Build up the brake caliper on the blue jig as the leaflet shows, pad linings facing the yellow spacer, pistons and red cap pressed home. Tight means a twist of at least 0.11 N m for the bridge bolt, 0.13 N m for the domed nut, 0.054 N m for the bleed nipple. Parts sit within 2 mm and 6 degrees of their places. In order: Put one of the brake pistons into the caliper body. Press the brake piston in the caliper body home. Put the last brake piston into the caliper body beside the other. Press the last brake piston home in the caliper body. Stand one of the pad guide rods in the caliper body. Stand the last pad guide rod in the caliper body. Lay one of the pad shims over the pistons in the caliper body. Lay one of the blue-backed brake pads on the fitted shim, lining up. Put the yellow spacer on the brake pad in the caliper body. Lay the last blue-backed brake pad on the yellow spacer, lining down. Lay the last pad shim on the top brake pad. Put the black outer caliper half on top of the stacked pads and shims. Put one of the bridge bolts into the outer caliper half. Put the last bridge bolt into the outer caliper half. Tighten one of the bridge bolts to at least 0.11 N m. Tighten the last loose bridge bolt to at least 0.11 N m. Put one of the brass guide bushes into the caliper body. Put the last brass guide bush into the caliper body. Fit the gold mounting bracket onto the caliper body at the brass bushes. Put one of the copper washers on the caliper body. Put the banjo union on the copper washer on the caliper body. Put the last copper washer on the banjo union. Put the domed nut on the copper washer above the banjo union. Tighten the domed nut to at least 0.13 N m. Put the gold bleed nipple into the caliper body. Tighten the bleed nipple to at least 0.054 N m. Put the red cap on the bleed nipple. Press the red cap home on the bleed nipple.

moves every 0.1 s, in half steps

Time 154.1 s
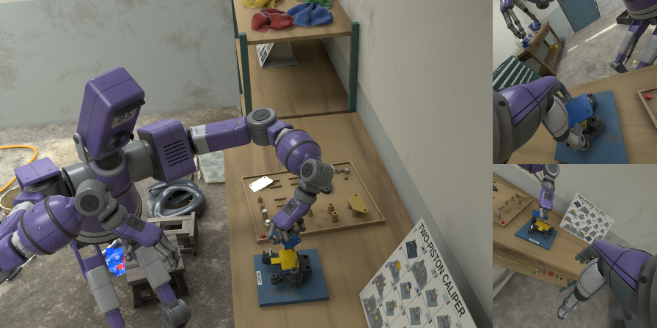C534 R424732500500600500599500486096t515488623i521606624m504606625r487607622e335716486 L508768550505600500589496544030t515484609i516422610m506455563r490457556e496716624

L497496456500568500500
L498504462500558500500
L499520478500538498500
L499532488500522498500
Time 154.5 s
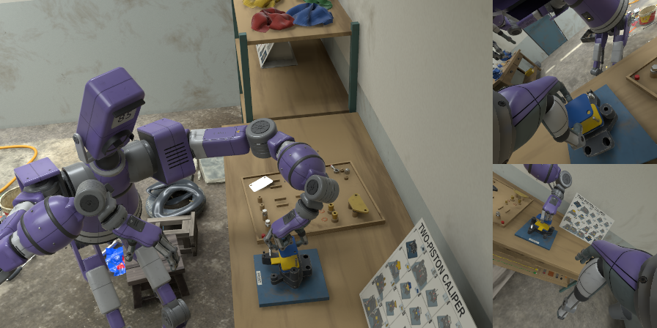C534 R424732499500600500599500486096t515488623i521606624m504606625r487607622e335716486 L508770543505600498599495510030t515484609i516422610m506455563r490457556e496716606

L502530496500508498500
L500518498
L500506500t502491498
hold
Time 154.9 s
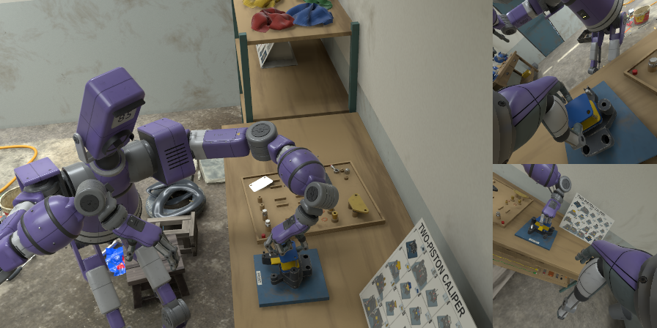C534 R424732500500600500599500486096t515488623i521606624m504606625r487607622e335716486 L508774543505600498600495508030t516484609i516422610m506455563r490457556e496717604

hold
L500500500
hold
hold
L502500500500502500500
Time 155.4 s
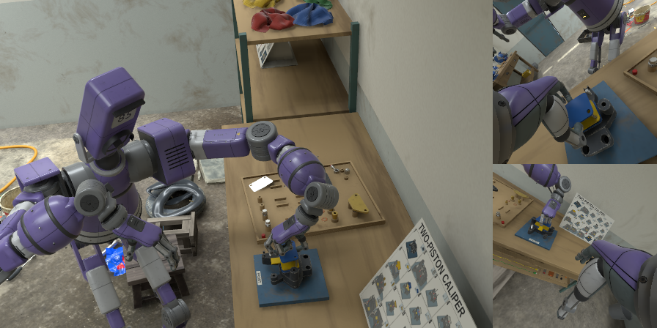C534 R424732500500600500599500486096t515488623i521606624m504606625r487607622e335716486 L508774543505600498600495508030t517484609i516422610m506455563r490457556e496717605

L502500502498504502500
L502500502
L504500502498502502500
hold
